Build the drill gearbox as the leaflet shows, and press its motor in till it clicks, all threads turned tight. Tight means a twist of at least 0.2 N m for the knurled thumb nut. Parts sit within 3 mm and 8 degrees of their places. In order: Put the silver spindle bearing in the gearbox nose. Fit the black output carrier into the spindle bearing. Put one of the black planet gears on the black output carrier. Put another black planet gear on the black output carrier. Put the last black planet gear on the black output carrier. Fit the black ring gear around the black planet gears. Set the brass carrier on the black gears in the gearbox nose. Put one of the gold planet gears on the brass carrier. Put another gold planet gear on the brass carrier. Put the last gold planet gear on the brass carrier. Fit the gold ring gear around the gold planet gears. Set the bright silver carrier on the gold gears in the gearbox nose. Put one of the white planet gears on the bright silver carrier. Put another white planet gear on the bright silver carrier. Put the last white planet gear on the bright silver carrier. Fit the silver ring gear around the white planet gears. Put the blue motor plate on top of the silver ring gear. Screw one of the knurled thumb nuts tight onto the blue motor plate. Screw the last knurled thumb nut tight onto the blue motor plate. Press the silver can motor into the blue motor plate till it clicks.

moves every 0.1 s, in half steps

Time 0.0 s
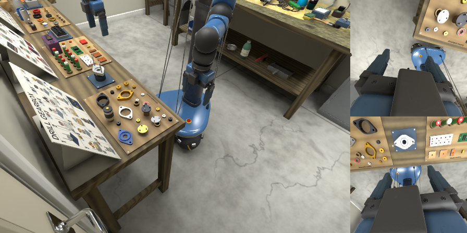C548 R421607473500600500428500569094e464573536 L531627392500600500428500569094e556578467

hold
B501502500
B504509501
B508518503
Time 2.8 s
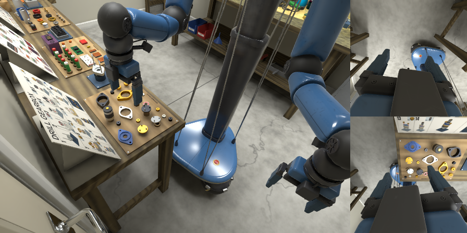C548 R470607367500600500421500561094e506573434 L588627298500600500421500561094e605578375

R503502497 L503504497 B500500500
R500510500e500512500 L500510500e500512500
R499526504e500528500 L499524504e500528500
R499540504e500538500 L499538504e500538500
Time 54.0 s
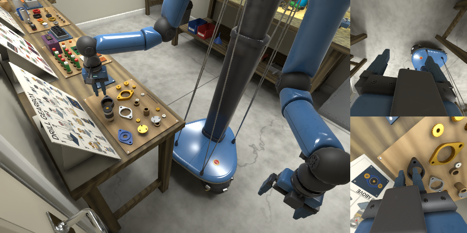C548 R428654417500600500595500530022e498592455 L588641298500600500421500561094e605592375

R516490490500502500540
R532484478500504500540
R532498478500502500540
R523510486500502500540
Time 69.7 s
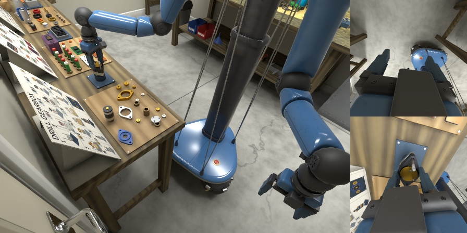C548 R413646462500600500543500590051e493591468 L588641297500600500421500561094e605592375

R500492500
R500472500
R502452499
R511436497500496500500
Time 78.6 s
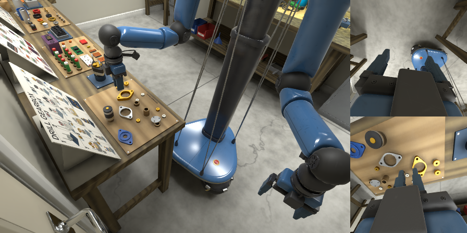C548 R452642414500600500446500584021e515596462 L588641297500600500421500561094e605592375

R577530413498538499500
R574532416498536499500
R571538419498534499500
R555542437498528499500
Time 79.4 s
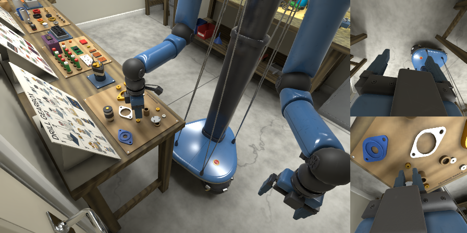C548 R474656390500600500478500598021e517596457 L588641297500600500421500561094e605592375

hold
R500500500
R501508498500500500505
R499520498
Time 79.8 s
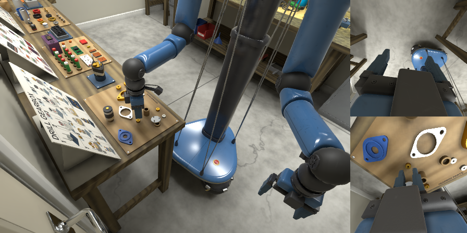C548 R474657390500600500478500598021e517596457 L588641297500600500421500561094e605592375

R498528499
R500530500
R500530500
R500528500499500502500
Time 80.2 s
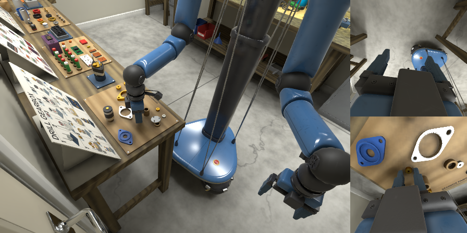C548 R473664390501600500478500598026e517596456 L588641297500600500421500561094e605592375

R499520502
R501510502
hold
hold
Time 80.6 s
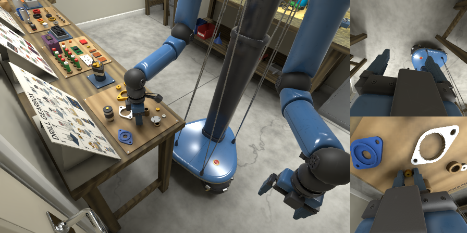C548 R473667390500600500478500598026e517596456 L588641297500600500421500561094e605592375

hold
R500498500500500500479
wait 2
R500500500
hold
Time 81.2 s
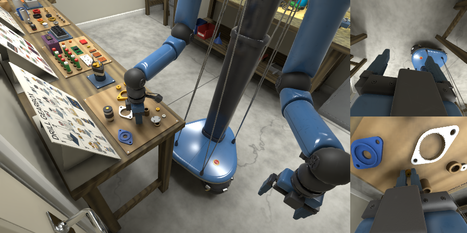C548 R473667390500600500478500598014e517596456 L588641297500600500421500561094e605592375

hold
R500488500
R499464502
R485446521
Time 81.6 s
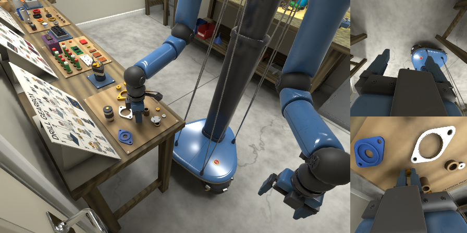C548 R473664390500600500478500598014e517596457 L588641297500600500421500561094e605592375

R461440551
R443446577
R433454590
R427458595502502501500
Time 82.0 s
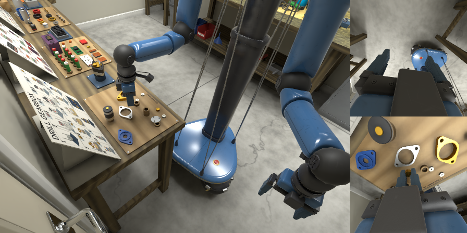C548 R462651405500600499478501598014e518597463 L588641297500600500421500561094e605592375

R424462596
R424462596
R424462596
R426462599
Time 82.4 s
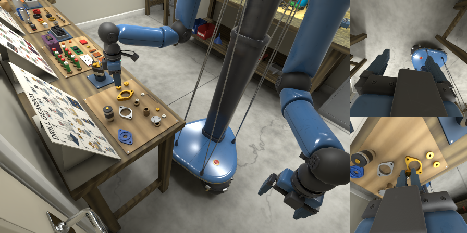C548 R447643424500600499479501598014e515596465 L588641297500600500421500561094e605592375

R426462599
R424460596
R424460598502502501500
R427468595
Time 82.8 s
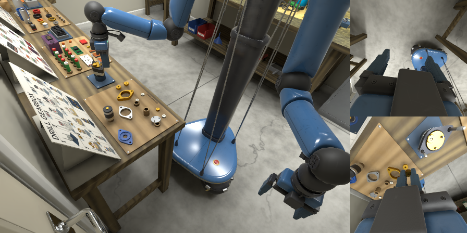C548 R429633448500600499480501598014e505595466 L588641297500600500421500561094e605592375

R433476588
R450496566
R473524534
R490530512
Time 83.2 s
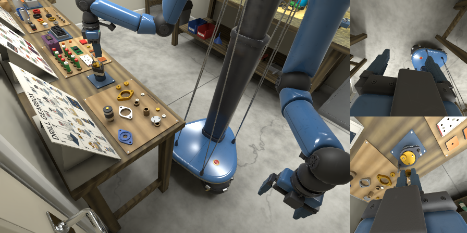C548 R418633462500600500480500598014e496592468 L588641298500600500421500561094e605592375

R497516503
hold
hold
hold
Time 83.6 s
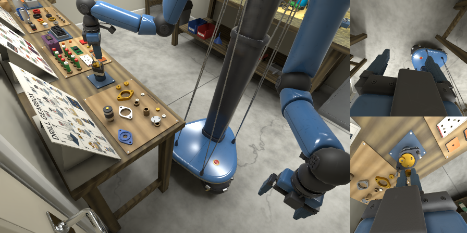C548 R418635463500600500480500598014e496592468 L588641297500600500421500561094e605592375

R500512500
R500526500
R500528500
R500522500
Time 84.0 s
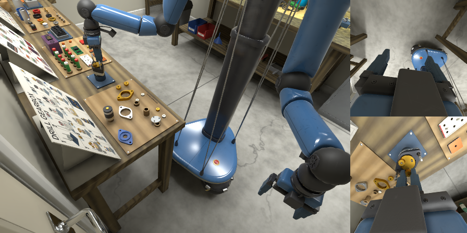C548 R418640463500600500480500598014e497593468 L588641297500600500421500561094e605592375

R502518501
R502516501
R500516500
R500514500
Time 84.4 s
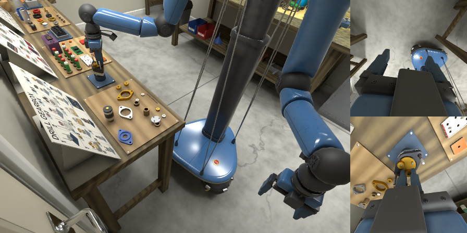C548 R418644463500600500480500598014e497593468 L588641297500600500421500561094e605592375

R500508500
hold
hold
R500500500
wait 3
R500500500500500500510
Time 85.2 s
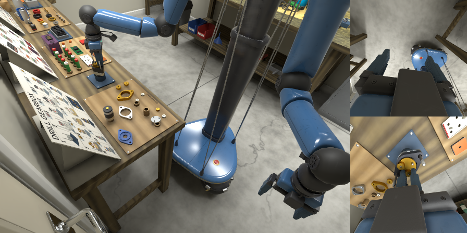C548 R418644463500600500480500598014e497593468 L588641297500600500421500561094e605592375

R500500500500500500508
hold
hold
R500492500
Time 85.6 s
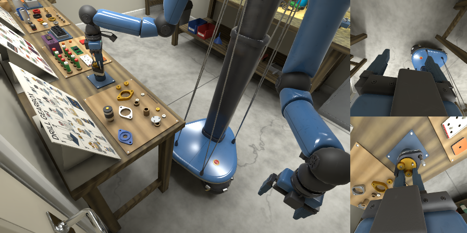C548 R418644463500600500480500598022e497593468 L588641297500600500421500561094e605592375

R502472501
R502452499
R507436496
R524440484501502498500
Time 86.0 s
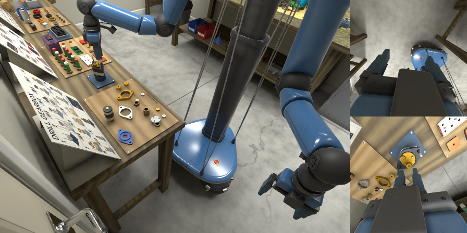C548 R419633462499600500480500598022e497593468 L588641297500600500421500561094e605592375

R554470460501504498500
R579500441500504500500
R591516434498506499500
R596524433498506499500
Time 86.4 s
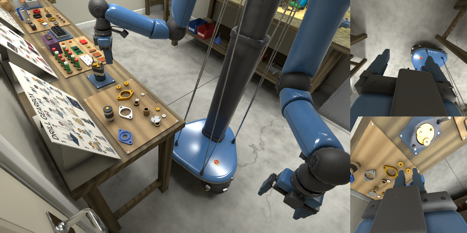C548 R437633449500600500484500599022e509596467 L588641297500600500421500561094e605592375

R596530431500506500500
R595530431500506500500
R594528433499506498500
R595530431499506498500
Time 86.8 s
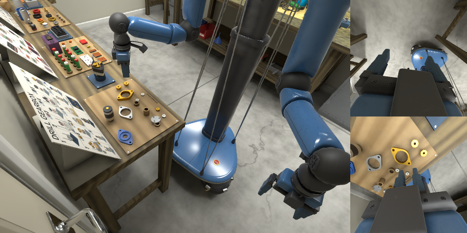C548 R458639434500600500489500599022e525597470 L588641297500600500421500561094e605592375

R595530431498506499500
R595528431498504499500
R596528431498504499500
R594532433498506499500
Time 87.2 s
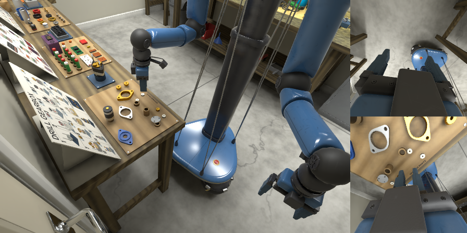C548 R479646419499600501492499600022e532597477 L588641297500600500421500561094e605592375

R588538437498506499500
R573542447499504498500
R544544465499504498500
R520538483
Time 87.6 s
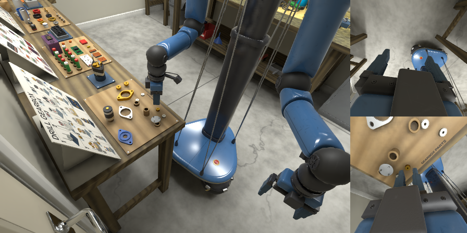C548 R492655409500600501496499600022e531597479 L588641297500600500421500561094e605592375

R506520494
hold
hold
R500512500500500500505
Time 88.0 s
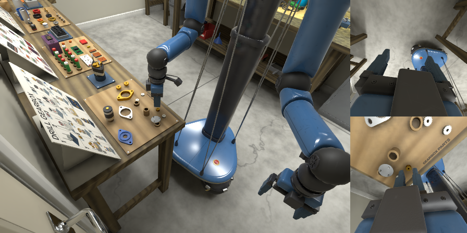C548 R492657409500600500496500600022e530597479 L588641297500600500421500561094e605592375

R502526499
R501532498
R500530500
R500528500
